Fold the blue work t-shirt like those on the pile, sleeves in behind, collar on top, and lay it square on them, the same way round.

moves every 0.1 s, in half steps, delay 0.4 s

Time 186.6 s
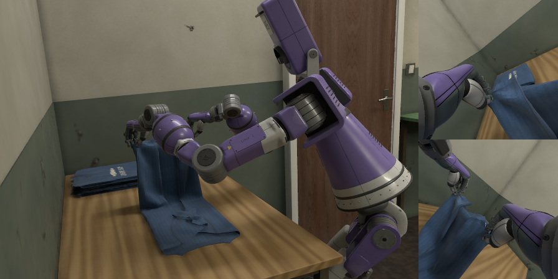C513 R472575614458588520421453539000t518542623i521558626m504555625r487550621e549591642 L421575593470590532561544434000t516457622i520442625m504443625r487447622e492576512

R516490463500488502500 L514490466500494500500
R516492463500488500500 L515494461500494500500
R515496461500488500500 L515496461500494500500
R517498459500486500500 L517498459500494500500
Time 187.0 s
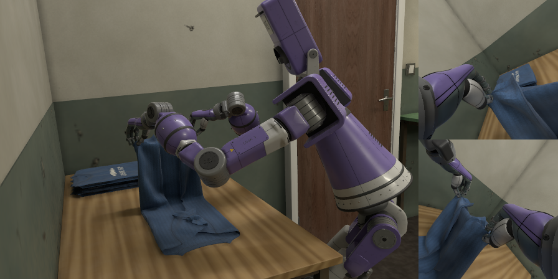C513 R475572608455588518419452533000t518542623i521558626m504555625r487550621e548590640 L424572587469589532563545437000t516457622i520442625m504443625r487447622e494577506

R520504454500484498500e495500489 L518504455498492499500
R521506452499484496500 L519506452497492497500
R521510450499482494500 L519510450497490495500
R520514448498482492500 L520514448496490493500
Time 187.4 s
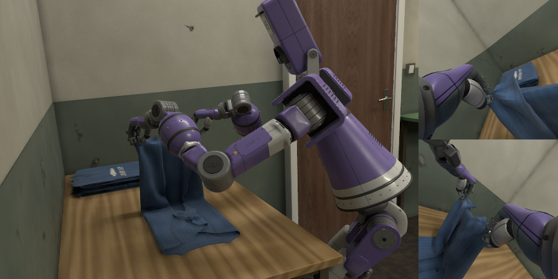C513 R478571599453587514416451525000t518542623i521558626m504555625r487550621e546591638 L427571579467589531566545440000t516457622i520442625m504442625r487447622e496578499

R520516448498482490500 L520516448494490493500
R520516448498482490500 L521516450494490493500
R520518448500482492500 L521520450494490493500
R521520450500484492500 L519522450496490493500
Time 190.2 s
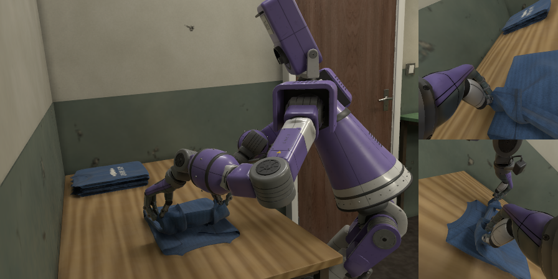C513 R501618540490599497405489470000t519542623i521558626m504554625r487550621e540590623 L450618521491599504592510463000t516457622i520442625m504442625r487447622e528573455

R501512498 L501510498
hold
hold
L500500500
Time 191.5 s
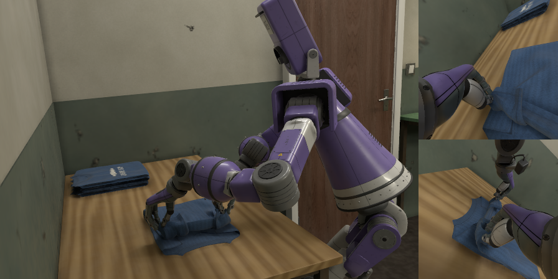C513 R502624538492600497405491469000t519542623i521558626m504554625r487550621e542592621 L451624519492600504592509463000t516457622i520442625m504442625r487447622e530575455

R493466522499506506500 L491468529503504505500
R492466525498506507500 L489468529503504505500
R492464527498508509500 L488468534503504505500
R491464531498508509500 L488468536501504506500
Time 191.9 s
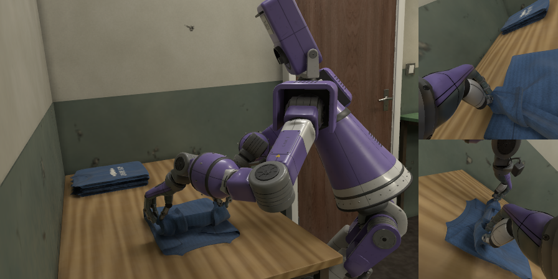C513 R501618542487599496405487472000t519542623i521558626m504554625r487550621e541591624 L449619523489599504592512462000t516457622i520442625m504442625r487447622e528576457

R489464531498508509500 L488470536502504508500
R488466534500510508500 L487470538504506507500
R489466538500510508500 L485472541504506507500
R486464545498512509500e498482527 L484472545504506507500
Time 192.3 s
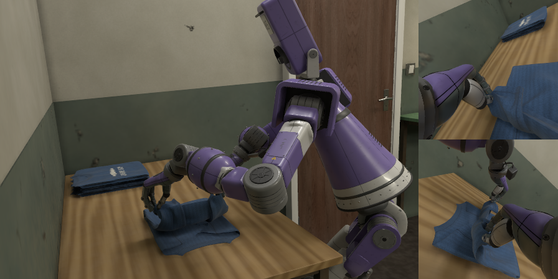C513 R499611547482598496404481477000t519542623i521558626m504554625r487550621e541589628 L446612530485599507590516460000t516457622i520442625m504442625r487447622e524578461

R482464552498516509500e499480531 L482470552504508509500
R479464557500518508500 L481468556506510509500
R479464559500518510500 L481472556506510509500
R479466557500516510500 L480474552504510509500
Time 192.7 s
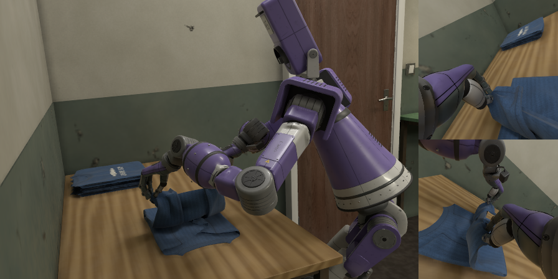C513 R496603555475597496405475484000t519542623i521558626m504554625r487550621e541587632 L443606539480598510587522457000t516457622i520442625m504442625r487447622e519581466

R481470550500514508500 L483476547504510507500
R485478541501514506500 L486482536503508505500
R490486527501510504500 L490488525503504505500
L496496509
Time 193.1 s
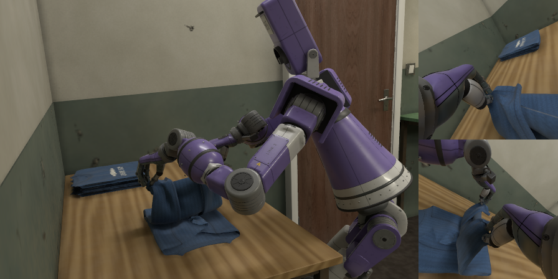C513 R491595567468595499405468497000t519542623i521558626m504554625r487550621e541583639 L439599551475596515583529452000t516457622i520442625m504442625r487447622e513585475

R503502495500498500500 L503502495500498500500
R507510480501494498500 L508508482499496496500
R511514469501492496500 L510514473497496495500
R513518462500490492500e492502483 L510516467497494495500
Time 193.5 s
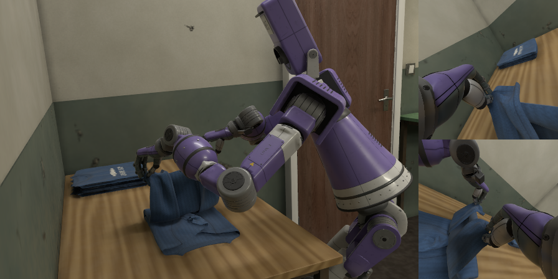C513 R488589577463593502407463506000t518542623i521558626m504554625r487550621e543581644 L435595560472594519578534448000t516457622i520442625m504442625r487447622e509586482

R515522459500488492500 L514518464496492493500
R515524459500486492500 L513522462494492491500
R515526461500488492500 L514524464496492491500
R513526462500490492500 L512522466496494493500
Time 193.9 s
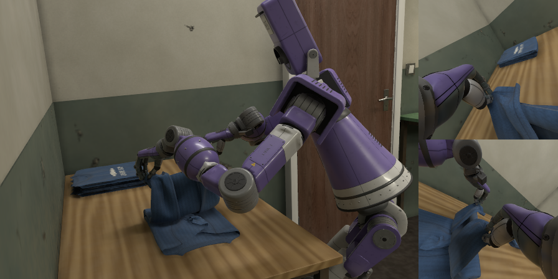C513 R489591573465594502406465502000t518542623i521558626m504554625r487550621e542582641 L437597556473595517580532449000t516457622i520442625m504442625r487447622e510586479

R510528467500490492500 L509524471497496495500
R509528471500492492500 L508524475497496495500
R508530475501494494500 L507526478497498495500
R508532475501494494500 L506528480497498495500
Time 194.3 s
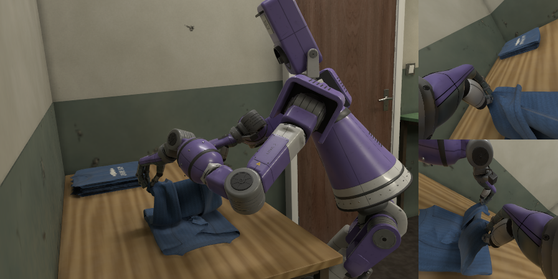C513 R493596564471596499405471493000t518542623i521558626m504554625r487550621e541583637 L440601548478597513585525453000t516457622i520442625m504442625r487447622e514584474

R507534478501494494500e502508491 L506530482497498495500
R507536480501494494500e502508493 L506530482497498495500
R506536482501496494500e504512491 L506530482497498495500
R506536482501496494500e506514490 L504530485
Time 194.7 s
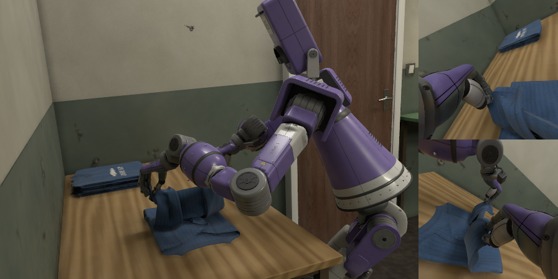C513 R495603557477597498404476487000t519542623i521558626m504554625r487550621e541586633 L442607542482598510587521455000t516457622i520442625m504442625r487447622e517583470

R506536482501496494500e506512490 L505532486499498496500
R505536486501496494500e506512492 L505532486499498494500
R503536487501498494500e506512492 L503530489
R503534489501498496500e506510492 L504528491497500497500
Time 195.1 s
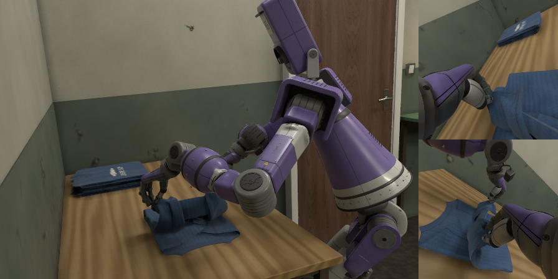C513 R497611553482598498403481483000t519542623i521558626m504554625r487550621e541588630 L444613538486599507588516456000t516457622i520442625m504442625r487447622e520583468

R503530489501498496500e505510495 L502526491
R504528491501498496500e505510495 L502524493500500498500
R502524491499498496500e505508495 L502520493500500498500
R501514496
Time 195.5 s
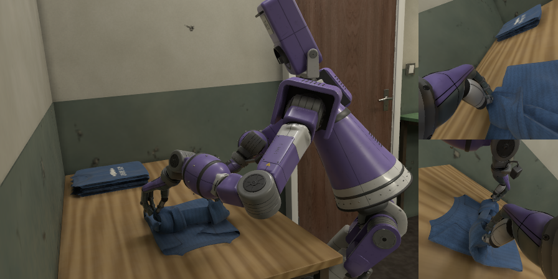C513 R498619549486599498403486481000t519542623i521558626m504554625r487550621e543591628 L445620535488599506589513457000t516457622i520442625m504442625r487447622e522584466

L500504500
L500500500
hold
hold
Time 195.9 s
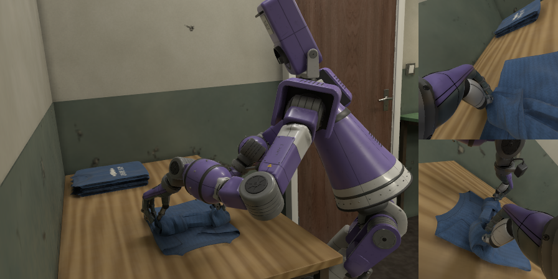C513 R499625547489599498403489479000t519542623i521558626m504554625r487550621e544593627 L445625533490599505589511457000t516457622i520442625m504442625r487447622e523585466

hold
R499482504500500502500 L499484502
R498464509499500504500 L498468507500500502500
R497454513499502506500 L497458511503500505500
R496450517499502506500 L497454511503500505500
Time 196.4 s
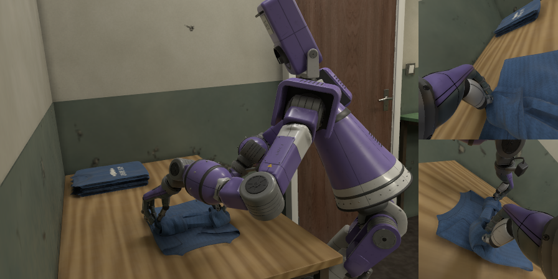C513 R499626547490599498403489479000t519542623i521558626m504554625r487550621e544593627 L445626533490599505589511457000t516457622i520442625m504442625r487447622e523585466

R493444520498504509500e487478515 L495450514501502506500
R491440523498506509500 L494446518501502506500
R492438527498506509500 L493444520503502505500
R491440531500506508500 L492442525504504507500
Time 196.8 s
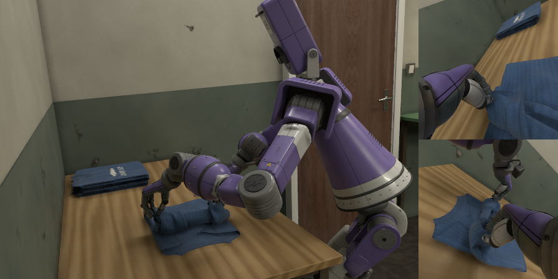C513 R498619549487599497403486480000t519542623i521558626m504554625r487550621e543592628 L445620535488599506589513457000t516457622i520442625m504442625r487447622e522584466

R488442536500508510500 L490444527504504507500
R486444536498508511500e493474522 L489446529504504507500
R487446540498510511500e494474526 L488448534504504509500
R486450545500512510500e498478525 L489450538506506509500
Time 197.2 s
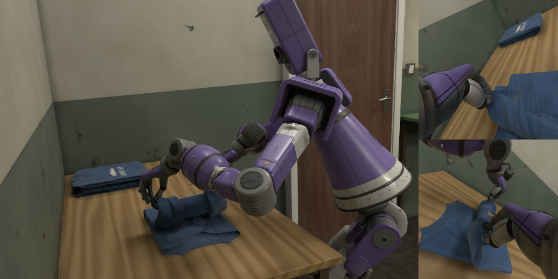C513 R496606554480598496403480484000t519542623i521558626m504554625r487550621e541587631 L443608538484598508588518456000t516457622i520442625m504442625r487447622e519582467

R483454549500514510500e502480526 L486452543506508509500
R480456552499514513500e505480528 L482452545507510511500
R475458559499518513500e506480532 L480452552507512511500
R474460564501522512500 L479454557507514511500
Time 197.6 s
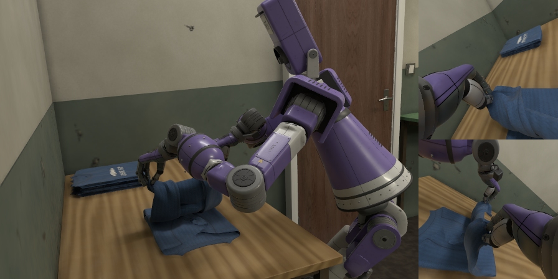C513 R493592563471596497405471491000t519542623i521558626m504554625r487550621e539581638 L440595546478597512585526453000t516457622i520442625m504442625r487447622e512581473

R475466566503522512500 L476460561506516509500
R475472566502522510500 L476468561506516507500
R474482564501520506500 L475478559504514507500
R474488562501520504500 L476486561504512507500
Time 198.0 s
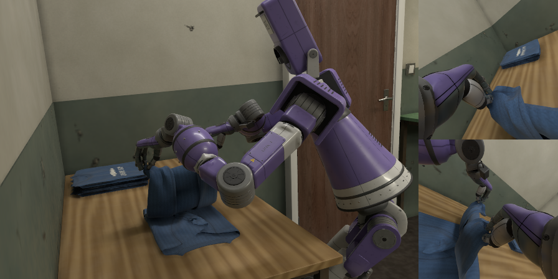C513 R489584574464593500407464501000t518542623i521558626m504554625r487550621e540578643 L437585556473594518579533449000t516457622i520442625m504442625r487447622e507581480

R475496559501518504500 L479494559503510503500
R477498557501518504500e514492525 L479496557502508501500
R478500555500516502500 L480500554502506501500
R480502552500516502500 L480500552500506502500
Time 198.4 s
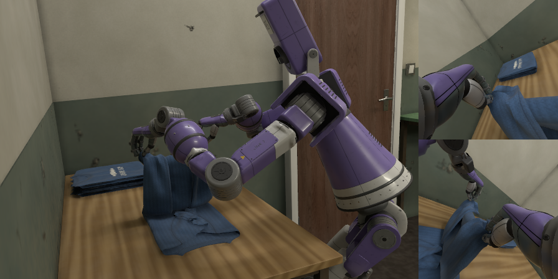C513 R483577589458590508411457516000t518542623i521558626m504554625r487550621e542575648 L431578569470592525571539442000t516457622i520442625m504442625r487447622e500580491

R481502550500514502500 L481502550500506502500
R481502548500512502500 L483502547500506502500
R484502543500512500500 L484502545500506502500
R485504539500512500500 L485502539
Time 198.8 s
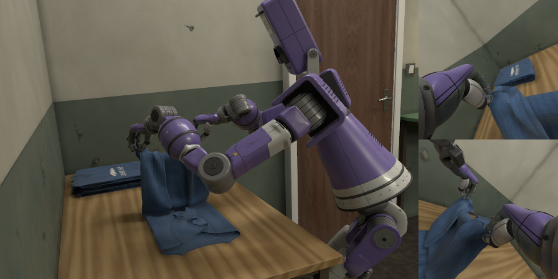C513 R477577602458590514415456527000t518542623i521558626m504554625r487550621e545573653 L426577582470591529567541438000t516457622i520442625m504442625r487447622e496579502

R485504532500510502500 L486502534502502501500
R490504525500506502500 L488502528
R496502515500504500500 L494500516500502500500
hold
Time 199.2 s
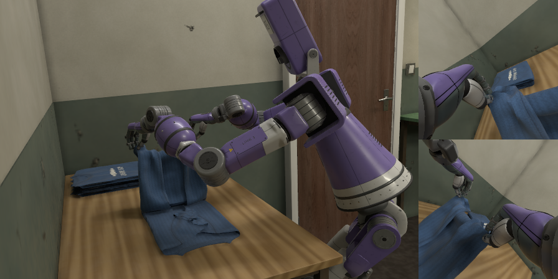C513 R473577612459589518418455536000t518542623i521558626m504555625r487550621e548573657 L422578593471591530563542435000t516457622i520442625m504442625r487447622e493577511

L500500500
hold
hold
hold
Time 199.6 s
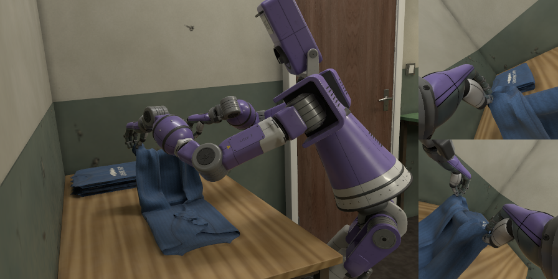C513 R471578618459589520421455540000t518542623i521558626m504555625r487550621e549573658 L420578599471591531562542434000t516457622i520442625m504442625r487447622e492576517

hold
hold
hold
hold
